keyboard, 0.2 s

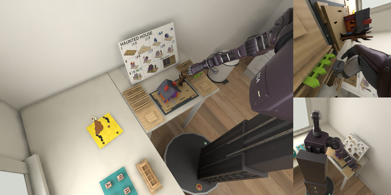R 340 878 734, -30 83 47, -84 -1 -54, 29, tips 13 11 105, 13 67 106, 5 37 62, -8 34 56, -18 33 51. Base. Camera 921, 3 86 51, 100 -3 0

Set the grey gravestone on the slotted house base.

> w1 x6 thumb 0 3 0 index 0 -3 0
